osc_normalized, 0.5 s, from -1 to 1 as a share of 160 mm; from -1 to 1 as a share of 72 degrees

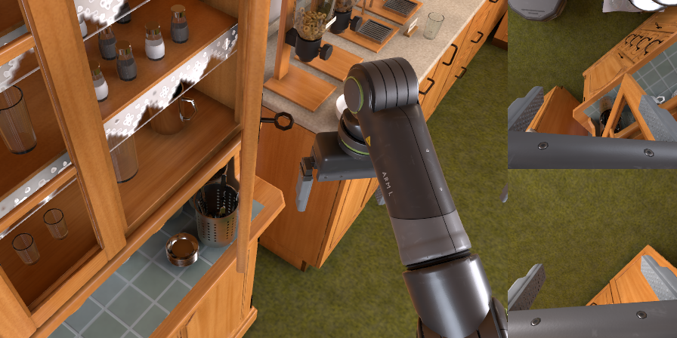R 641 -234 959, 0 0 -100, 0 100 0, 110. L 320 489 1495, 1 3 -100, 1 100 3, 110. Camera -98 720 2092, 62 -14 -77, -16 -99 5

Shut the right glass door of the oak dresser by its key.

[-0.002, -0.001, 0.002, 0.000, 0.000, 0.000, -1.00, -0.069, 0.176, 0.051, 0.239, -0.076, -0.039, -0.27]
